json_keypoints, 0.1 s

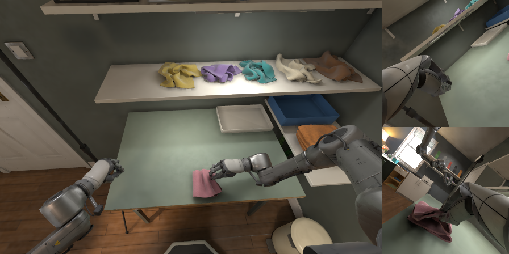R 452 -133 866, -3 69 -72, -3 72 69, 3, tips 16 37 136, 24 53 135, 6 58 136, -11 52 132. L 451 274 983, 40 -14 -91, -85 30 -42, 0, tips 18 -46 133, 25 -55 136, 6 -53 134, -12 -55 131. Base. Camera 131 -4 1623, 65 -4 -76, -6 -100 0
{"right": {"points": [455.6, -215.7, 952.3, 452.8, -140.9, 857.9, 452.0, -124.6, 873.5], "thumb": [16.1, 36.7, 135.8], "index": [24.5, 53.1, 135.2], "middle": [6.4, 57.8, 136.3], "ring": [-11.5, 51.6, 131.6]}, "left": {"points": [403.1, 291.1, 1091.4, 442.5, 277.2, 978.5, 459.6, 271.2, 987.0], "thumb": [17.9, -46.4, 133.4], "index": [25.4, -55.2, 135.6], "middle": [6.1, -52.7, 134.3], "ring": [-11.5, -55.3, 131.3]}, "base": [0.0, 0.0, 0.000]}

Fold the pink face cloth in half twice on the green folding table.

{"right": {"points": [455.5, -213.5, 955.5, 452.8, -137.7, 862.0, 452.3, -123.3, 875.8], "thumb": [18.1, 55.4, 129.6], "index": [22.8, 46.2, 132.3], "middle": [6.1, 52.4, 133.4], "ring": [-11.5, 52.3, 131.5]}, "left": {"points": [403.2, 291.1, 1091.4, 442.4, 277.3, 978.4, 459.8, 271.2, 987.0], "thumb": [18.8, -54.8, 129.8], "index": [22.9, -48.2, 133.3], "middle": [6.0, -51.1, 133.5]}}
